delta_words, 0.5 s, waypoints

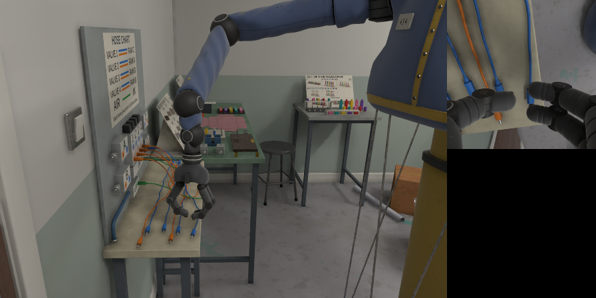R -100 558 977, -3 99 -16, 98 0 -21, 13, tips 0 -18 158, 15 17 160, -15 17 160. Base. Camera 606, 0 32 95, 100 -1 0

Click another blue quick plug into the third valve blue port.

R right 13 down 21 near 18 ccw 6 open 1t500500500i500501500m500500500 B500500500
